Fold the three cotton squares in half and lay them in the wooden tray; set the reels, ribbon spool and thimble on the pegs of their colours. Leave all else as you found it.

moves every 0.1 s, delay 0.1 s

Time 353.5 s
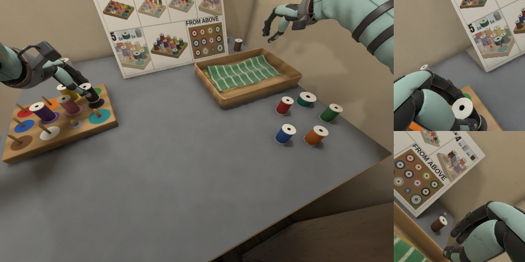C554 R557550384486593534463463585014t513526604i517553605m504553605e589533279 L427560327531593521548504412024t513480604i518443605m503443605e373520241 E500528

L501503499
L500503499
L500504498
L500504498
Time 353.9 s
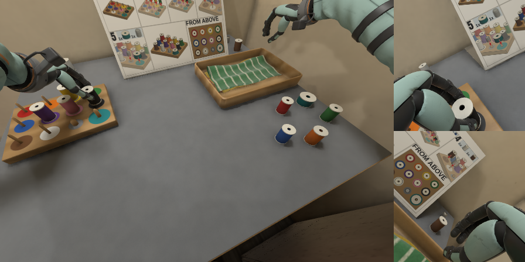C554 R557550384486593534463463585014t513526604i517553605m504553605e589533279 L427562327531593521548504412024t513480604i518443605m503443605e373520241 E500528

L500502499
hold
Lt500489498i500507498
Lt500488498i500508498
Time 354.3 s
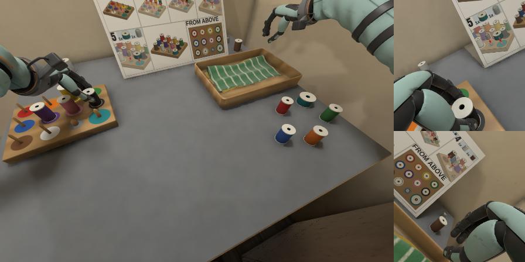C554 R557550384486593534463463585014t513526604i517553605m504553605e589533280 L427564327531593521548504412024t513479604i518443605m503443605e373521241 E500528

Lt501487497i499509498m500505498
Lt500492499i499505499m500503499
Lt500499500i500501500m500501500
Lt500501500i500499500m500499500
Lt500502500i500498500m500498500
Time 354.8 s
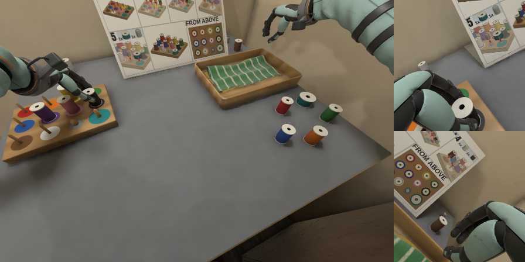C554 R557550384486593534463463585014t513526604i517553605m504553605e589533280 L427564327531593521548504412025t514480605i518443605m503443606e373521241 E500528

L501499499t500502500i500498500m500498500
Lt500502500i500497500m500497500
Lt500506500i500494500m500493500
Li500494500
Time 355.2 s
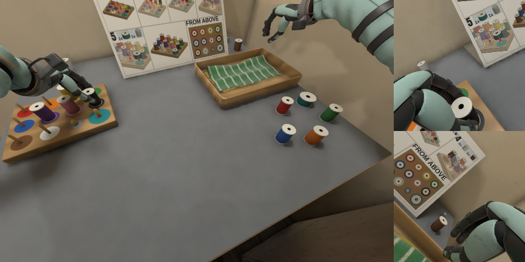C554 R557550384486593534463463585014t513526604i517553605m504553605e589533279 L427564327531593521548504412030t513483605i518440605m503440605e373521241 E500528

Lt499504500
hold
hold
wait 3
L500495499t500501500i500499500m500499500
